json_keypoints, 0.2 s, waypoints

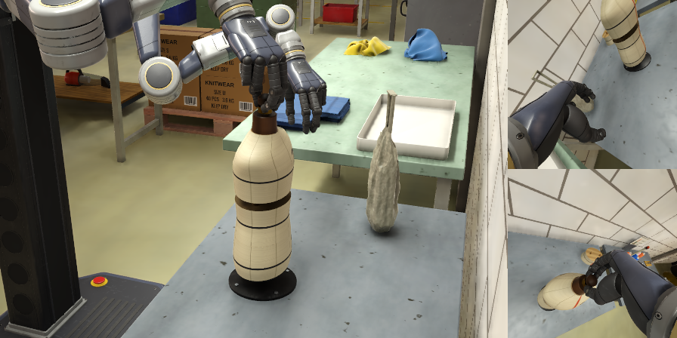R 533 -167 353, 0 0 -100, 81 -58 0, 15, tips 15 31 124, 24 62 125, 6 61 125, -10 43 55, -22 42 51. L 511 160 210, 6 -6 -100, -69 71 -9, 66, tips 15 -6 124, 24 -87 126, 6 -87 125, -10 -40 66, -21 -39 60. Base. Camera 844 -1123 659, -30 87 -39, 95 33 0
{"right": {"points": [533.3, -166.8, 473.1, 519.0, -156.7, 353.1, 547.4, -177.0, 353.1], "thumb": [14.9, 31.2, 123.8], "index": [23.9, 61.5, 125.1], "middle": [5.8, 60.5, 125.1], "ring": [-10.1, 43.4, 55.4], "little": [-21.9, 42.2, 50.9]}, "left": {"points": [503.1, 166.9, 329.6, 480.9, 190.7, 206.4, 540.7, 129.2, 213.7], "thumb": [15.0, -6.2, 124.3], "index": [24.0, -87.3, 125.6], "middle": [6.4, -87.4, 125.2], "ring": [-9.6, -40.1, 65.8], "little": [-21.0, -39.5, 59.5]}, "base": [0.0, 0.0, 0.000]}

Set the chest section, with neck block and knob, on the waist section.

{"right": {"points": [532.0, -165.2, 468.9, 523.7, -159.3, 348.9, 540.1, -171.0, 348.9], "thumb": [15.7, 48.3, 117.9], "index": [22.3, 53.7, 123.1], "middle": [5.3, 51.5, 121.0], "ring": [-10.2, 43.7, 55.2], "little": [-21.2, 41.4, 51.6]}, "left": {"points": [502.8, 167.0, 329.7, 480.8, 191.2, 206.3, 540.5, 128.0, 214.1], "thumb": [15.0, -6.1, 124.3], "index": [24.1, -87.7, 125.7], "middle": [6.3, -87.9, 125.2], "ring": [-9.6, -40.0, 65.8], "little": [-21.6, -38.6, 58.9]}, "base": [-0.1, -0.3, 0.000]}
